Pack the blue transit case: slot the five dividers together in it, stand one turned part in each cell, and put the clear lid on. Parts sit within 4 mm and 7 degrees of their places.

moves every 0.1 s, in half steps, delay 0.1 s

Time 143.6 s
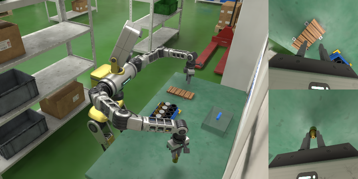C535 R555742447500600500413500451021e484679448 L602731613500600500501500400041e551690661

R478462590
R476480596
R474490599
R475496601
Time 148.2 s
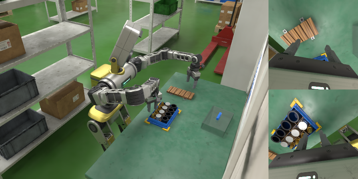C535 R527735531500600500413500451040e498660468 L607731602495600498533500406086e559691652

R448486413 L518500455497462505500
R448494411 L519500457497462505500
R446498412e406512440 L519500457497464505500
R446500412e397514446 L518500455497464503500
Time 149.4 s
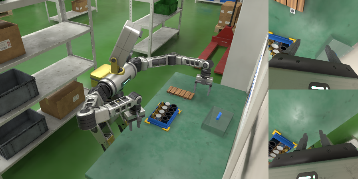C535 R499731485500600500413501451040e444671439 L619730575493598484592500460086e571691630

L521500457496462501500
L520500455496462501500
L522498454494464500500e507492473
R500500500 L523500456494464500500
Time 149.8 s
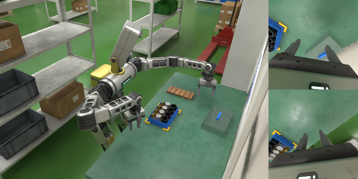C535 R499731485500600500413500451040e444670439 L624730565497598479599500487086e573691623

L521500459494462500500
L521502457494462500500
L523500456495462497500
L523500458495462497500
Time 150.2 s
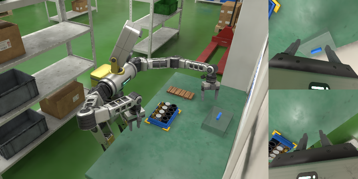C535 R499731485500600500413500451040e444670438 L629730555504597474598501519086e574690616

L521500459495464497500
L521502459495464497500
L523504458495462497500
L523504458495462495500
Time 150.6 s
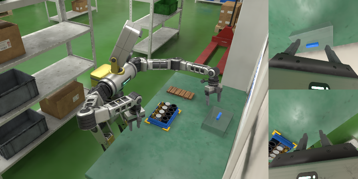C535 R499731485500600500413500451040e444670439 L634731545513596474589500545086e575690609

L521506459495462495500
L522508460495462495500
L523514462496464495500
L520522467497468497500
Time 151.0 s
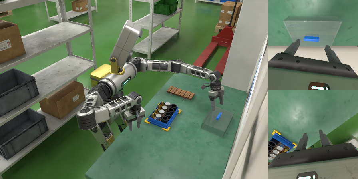C535 R499731485500600500413500451040e444670439 L639732537523594475573500569086e575690600

L514528475497472497500
L507528488498482499500
L503524495499494498500
L500514500
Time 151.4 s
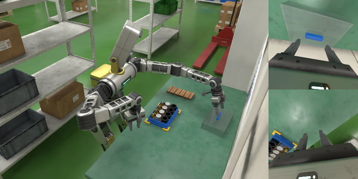C535 R499731485500600500413500451040e444670439 L642737531530593479557500582086e574692593

L500506500
hold
hold
L500512500
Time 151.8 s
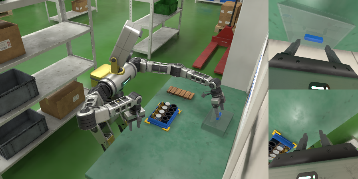C535 R499731485500600500413500451040e444670439 L642739531530593479557500582086e574693593

L500526500500502500500
L501534502e501512502
L501534502e501508502
L500522500
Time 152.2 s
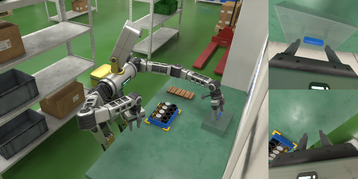C535 R499731485500600500413500451040e444670439 L642744531530593479558500582086e574695593

hold
hold
hold
L500500500500500500460
L500500500500500500460
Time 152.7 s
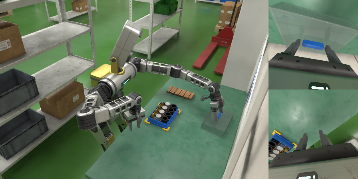C535 R499731485500600500413500451040e444670439 L642747531530593479558500582086e574696593

L500500500500500500460
L500500500500500500490
L498482501500500500490
L496452501500500500490
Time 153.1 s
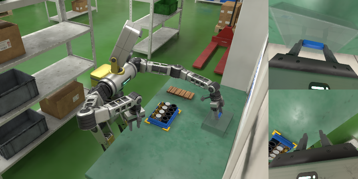C535 R499731485500600500413500451040e444670439 L642747531530593479558500582070e574696593

L484422502
L463410509500498500500
L439418513500496500500
L418436517
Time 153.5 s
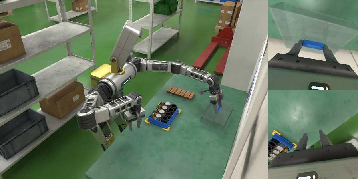C535 R499731485500600500413500451040e444670439 L637731532531593479557500582070e574690598

L402458520498498501500e501486575
L394478522e498490571
L392490523501498502500e496498557
L390498523501498502500e493500550
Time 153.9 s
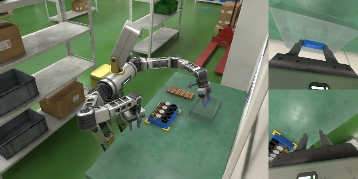C535 R499731485500600500413500451040e444670439 L616723537531593479556500583070e575687613

Re499496502 L390502521501498502500e493500541
L390500521501498502500e494498531
L390498523500498500500e495496524
L390500523500498500500e495494520
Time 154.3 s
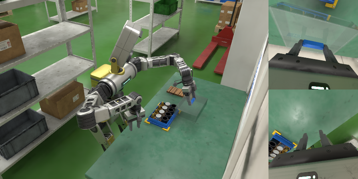C535 R499731485500600500413500451040e444670439 L592723541531593480554500584070e573687622

L390500521501498502500
L390500521501496502500
L394502522
L404504519
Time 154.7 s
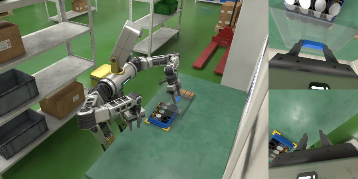C535 R499731485500600500413500451040e444670439 L569723546532593481552500586070e573686624

L417510515
L437514512501498502500
L459518508
L480522504
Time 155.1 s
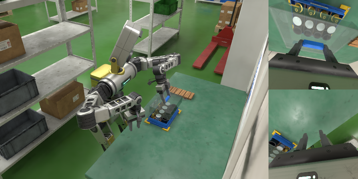C535 R499731485500600500413500451040e444670439 L553726549532593481551500586070e574686620

L494518502
L500508500
hold
hold
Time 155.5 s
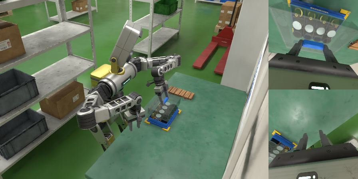C535 R499731485500600500413500451040e444669439 L552729549531593481551500586070e574687619

L499510498
L499522498
L500532500
L500538500
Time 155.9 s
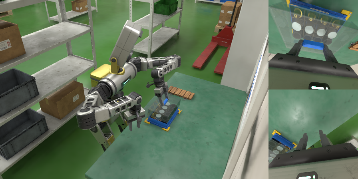C535 R499731485500600500413500451040e444670439 L552732549531593481551500586070e574689619

L500542500e499516502
L500540500
L501532502
L498524501
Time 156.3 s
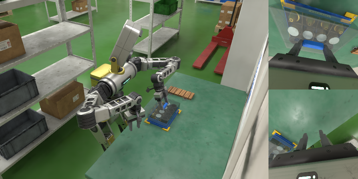C535 R499731485500600500413500451040e444669439 L552741549532593481551500586070e574693620

L498512501
hold
L500502500500500500500
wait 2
L500504500500500500530
hold
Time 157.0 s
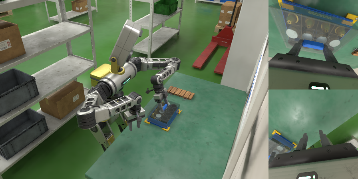C535 R499731485500600500413500451040e444669439 L552744549532593481551500586070e574695620

hold
hold
L500494500
L500472500
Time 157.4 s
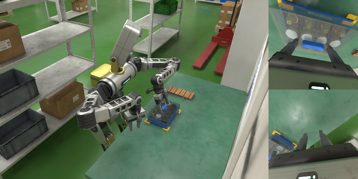C535 R499731485500600500413500451040e444669439 L552744549532593481551500586100e574695620

L501446502
L505424511504500505500
L511414524508500512500
L522422548511500518500
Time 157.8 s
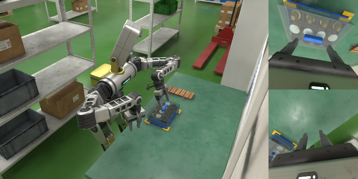C535 R499731485500600500413500451040e444669439 L552736549531593481551500586100e574690621

L535438571512500521500
L544460587513500523500
L548478595512500521500
L547488591514500519500
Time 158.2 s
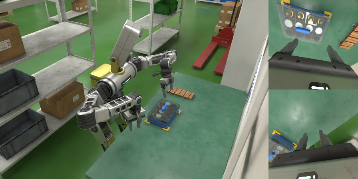C535 R499731485500600500413500451040e444669439 L559720564516598490551501586100e569685636

L542490582513500517500
L533492565511500516500
L527494551507500510500
L515498529504500505500
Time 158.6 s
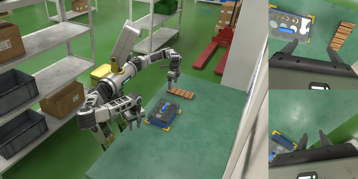C535 R499731485500600500413500451040e444669439 L567718580504600497551500586100e561686650

L505500509
hold
hold
hold
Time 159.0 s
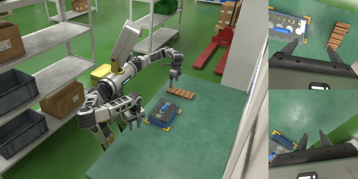C535 R499731485500600500413500451040e444669439 L570717585500600499551501586100e559687652

hold
hold
hold
hold
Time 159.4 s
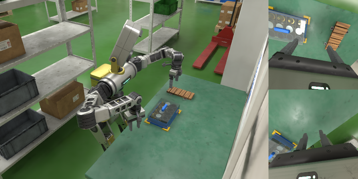C535 R499731485500600500413500451040e444669439 L570717585500600499551501586100e559687652

hold
hold
hold
hold
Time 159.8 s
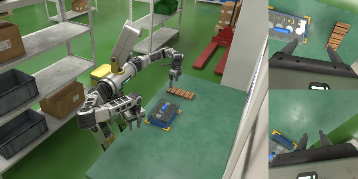C535 R499731485500600500413500451040e444669439 L570717585500600499551501586100e559687652

done
